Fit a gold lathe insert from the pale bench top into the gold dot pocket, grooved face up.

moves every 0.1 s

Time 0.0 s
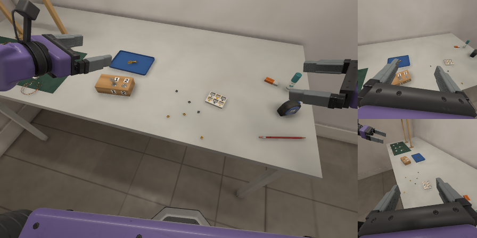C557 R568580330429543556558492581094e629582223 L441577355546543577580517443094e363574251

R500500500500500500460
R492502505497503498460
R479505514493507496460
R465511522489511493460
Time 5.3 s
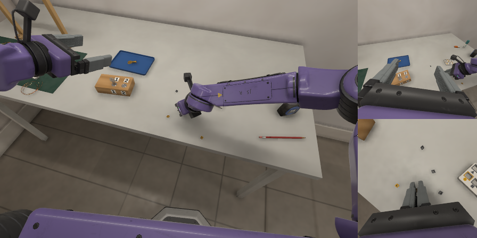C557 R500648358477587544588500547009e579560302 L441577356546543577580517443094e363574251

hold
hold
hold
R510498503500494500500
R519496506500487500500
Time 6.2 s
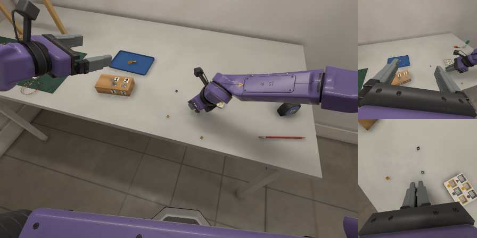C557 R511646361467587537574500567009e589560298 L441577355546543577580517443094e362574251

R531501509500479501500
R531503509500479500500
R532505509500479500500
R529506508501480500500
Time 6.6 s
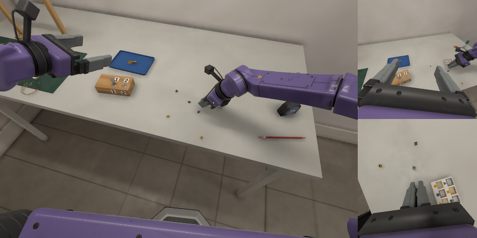C557 R521647364459587528556500583009e597565294 L441577355546543577580517443094e363574251

R521505505500486501500
R511502503
R504501501500497500500
hold
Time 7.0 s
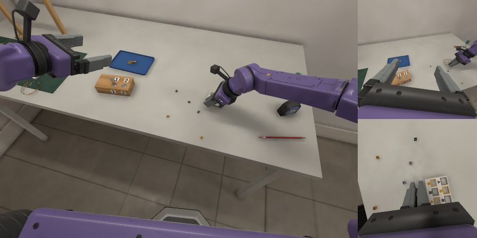C557 R525648365456586524548501588009e599569293 L441577355546543577580517443094e362574251

hold
hold
R502500509
R504501517
R506502525
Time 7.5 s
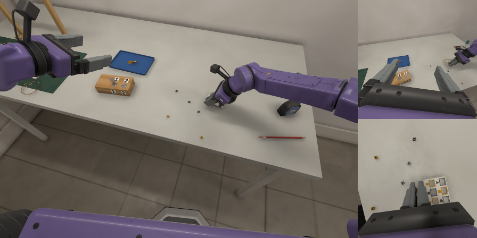C557 R526648368456587524548500588009e598570294 L441577356546543577580517443094e363574251

R506502527
R506502523
R504502517
R503502510
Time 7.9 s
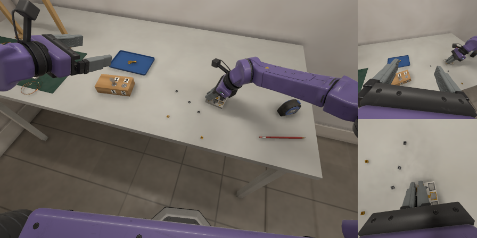C558 R528649375456587524548500588009e595573296 L441578355546543577580517443094e363574251

R501504506
R501505503
R501505501
hold
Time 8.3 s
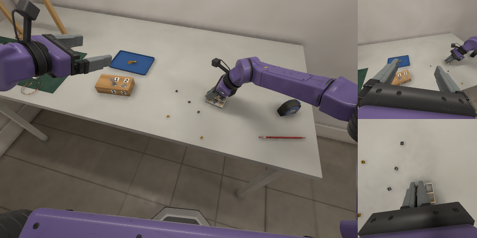C557 R528650377456587524548500588009e594574297 L441577355546543577580517443094e363574251

R500502499
R500501500
hold
hold
hold
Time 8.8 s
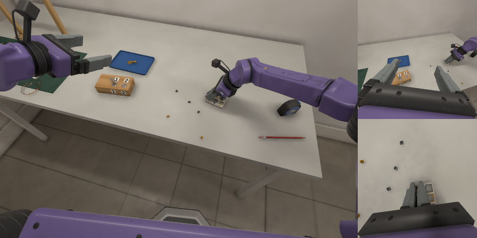C557 R528651377456587524548500588009e594574297 L441577355546543577580517443094e363574251

R500500500500500500506
hold
hold
hold
R500495499
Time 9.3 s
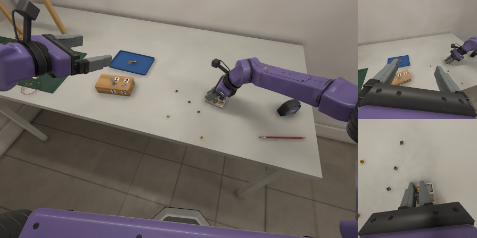C557 R528651377456587524548500588015e594574297 L441577355546543577580517443094e363574251

R501486499
R507474496500500500540
R518465491500500500540
R528462485500500500540
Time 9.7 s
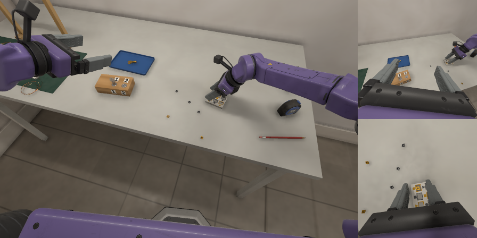C558 R530645375456587524548500588054e596571295 L441578355546543577580517443094e363574251

R533463482500499500540
R529471484
R518482489
hold
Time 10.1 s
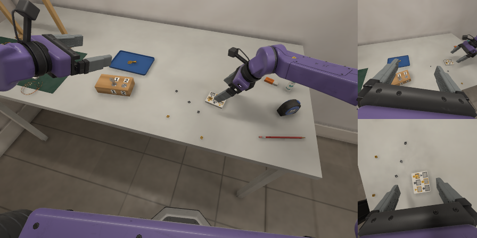C557 R539635371456587524548500588094e605565288 L441577356546543577580517443094e362574251

hold
hold
hold
hold
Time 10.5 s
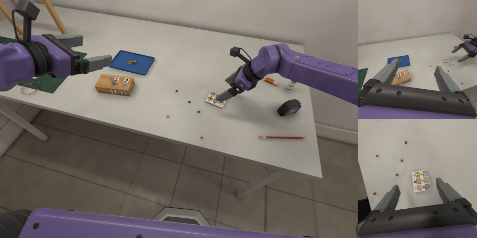C557 R540634370456587524547500588094e606565287 L441578355546543577580517443094e363574251

hold
hold
hold
hold
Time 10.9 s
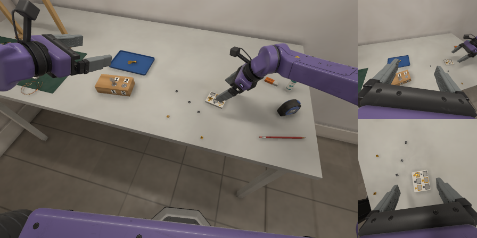C557 R540634370456587524547500588094e605565287 L441578355546543577580517443094e363574251

hold
hold
hold
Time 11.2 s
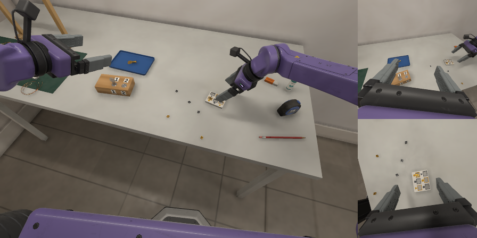C557 R540634370456587524547500588094e605565288 L441577355546543577580517443094e363574251

hold
hold
hold
hold
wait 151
done
